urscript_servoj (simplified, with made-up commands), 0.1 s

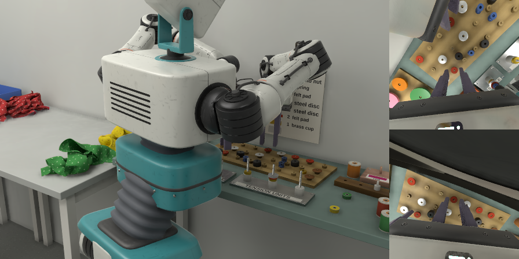R joints 106 -5 -115 63 -63 75 -146, 505 54 51, 0 0 -100, 45 -89 0, 33. L joints 115 35 -116 119 -77 70 -130, 378 130 51, 1 -1 -100, -46 -89 0, 33. Torso joints 316. Base. Camera -616 -873 585, 62 72 -33, 76 -65 0
right: servoj([1.8523, -0.0939, -2.0075, 1.0987, -1.0977, 1.3070, -2.5444])
right: rq_move(189)
left: servoj([2.0057, 0.6113, -2.0308, 2.0735, -1.3477, 1.2291, -2.2751])
left: rq_move(189)
set_torso([0.316])
set_base([0.000, 0.000, 0.0000])

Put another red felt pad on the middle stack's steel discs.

right: servoj([1.8452, -0.0944, -2.0106, 1.0991, -1.1022, 1.3007, -2.5435])
left: servoj([2.0062, 0.6097, -2.0303, 2.0723, -1.3469, 1.2298, -2.2741])
